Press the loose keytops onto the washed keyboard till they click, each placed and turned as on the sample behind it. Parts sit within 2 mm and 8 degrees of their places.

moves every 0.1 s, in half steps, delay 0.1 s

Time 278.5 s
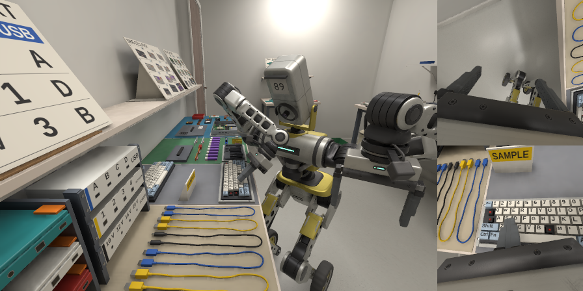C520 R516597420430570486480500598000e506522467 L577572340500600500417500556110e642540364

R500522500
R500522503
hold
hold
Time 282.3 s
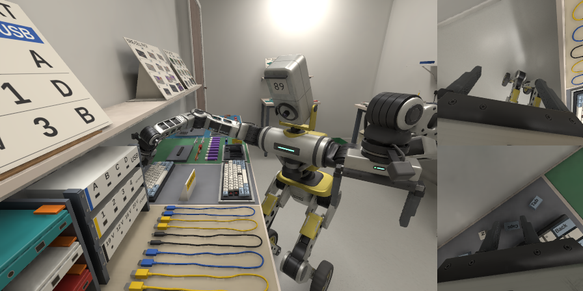C520 R403603453451584524544500590040e470554500 L577572340500600500417500556110e642540364

hold
R500502500500500500489
hold
hold
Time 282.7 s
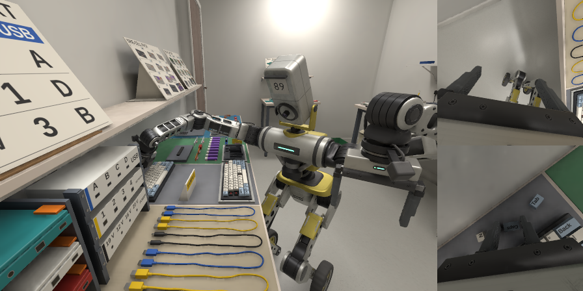C520 R402605453451584524544500590031e469555500 L577572340500600500417500556110e642540364

hold
hold
R500488500
R503474500500498500500
R514454501501484504500
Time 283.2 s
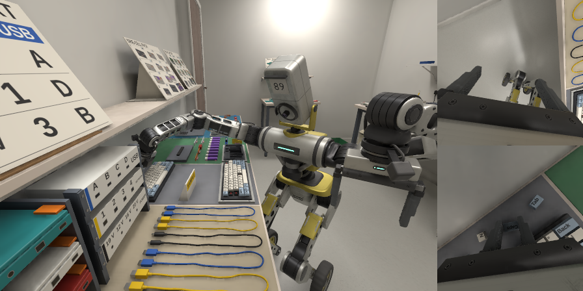C520 R402603454451584524544500590030e469555500 L577572340500600500417500556110e642540364

R529442504502464506500
R548448504502446509500
R565464503502434509500e519500607
R580480499501422504500e522520611
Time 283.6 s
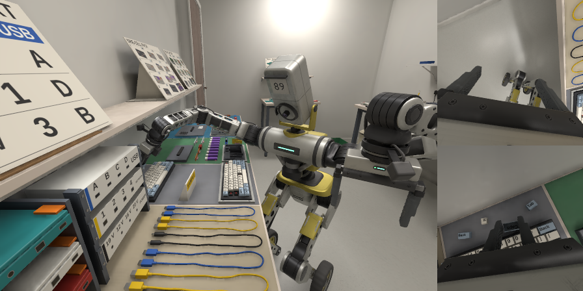C520 R413591454441580504507500600030e473551519 L577572340500600501417500556110e642540363

R591492494501412502500e523542606
R602500488500408500500e525556599
R611500483500406497500e523556575
R617496475502406496500e519548554
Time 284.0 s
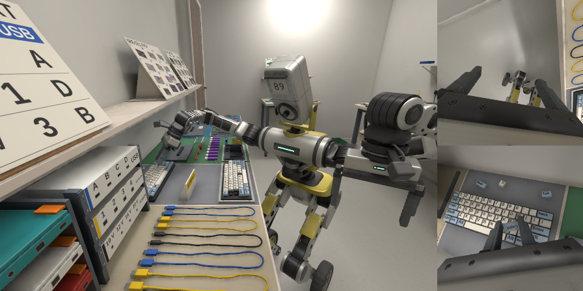C520 R432590453448580470450500586030e477559536 L577572340500600501417500556110e642540364

R622492466502404496500e514528533
R626486455502404499500
R627482446502404499500
R627482436503404497500
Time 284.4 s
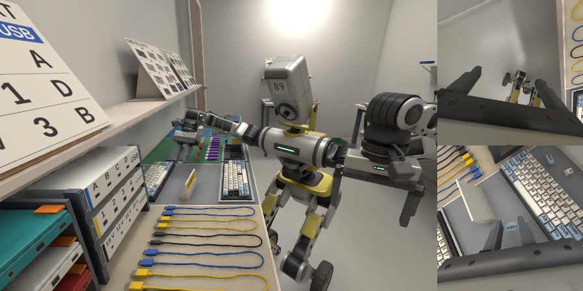C520 R459588444480581444405499531030e480566544 L577572340500600500417500556110e642540364

R623484429503404497500e479448440
R617490421503404497500e474442415
R610496416502404499500e472448391
R600506417502406499500e473462374
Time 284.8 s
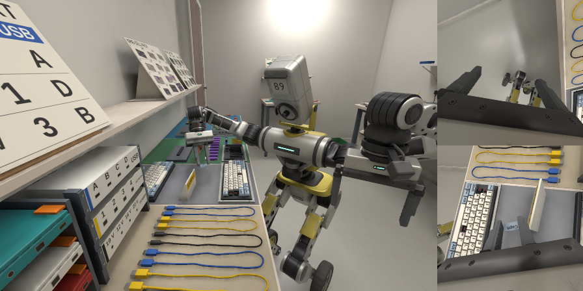C520 R488585427527582450412499452030e474553525 L577572340500600500417500556110e642540364

R591512422502410499500e480476363
R580518433503416500500
R569522445501424502500
R558524457498432501500
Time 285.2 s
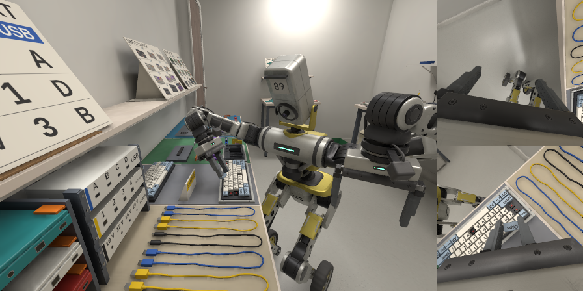C520 R504588413549584474453501412030e471550502 L577572340500600500417500556110e642540364

R546524467498442501500
R533522477500454503500
R523520486500468503500e513504453
R513518494500484500500e508500478
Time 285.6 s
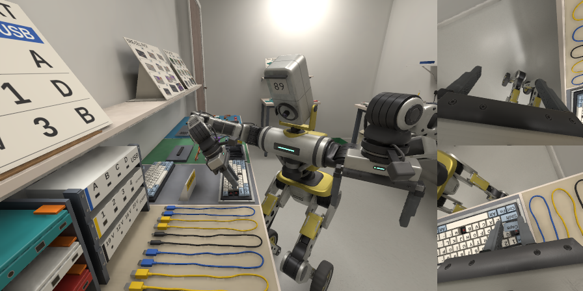C520 R514593407554584496492500400030e473553481 L577572340500600500417500556110e642540364

R504514499e501504494
R500508500500500500500
hold
hold
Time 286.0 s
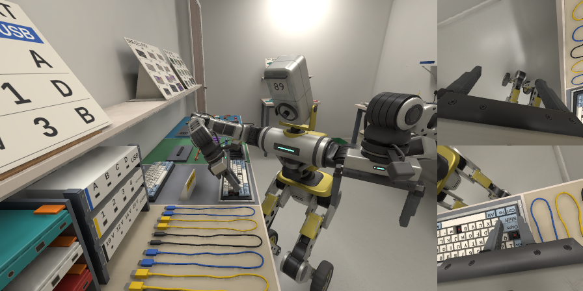C520 R515595406554584498497500400030e474553478 L577572340500600500417500556110e642540364

R498506501
R498510501
R498512501
R497512500
R499508498500498500500
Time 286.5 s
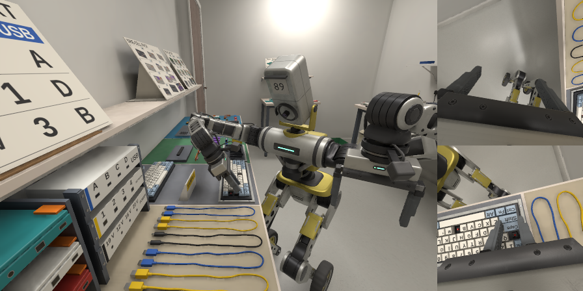C520 R514597406554584498496500400030e474554479 L577572340500600500417500556110e642540364

R500502500500498500507
hold
hold
hold
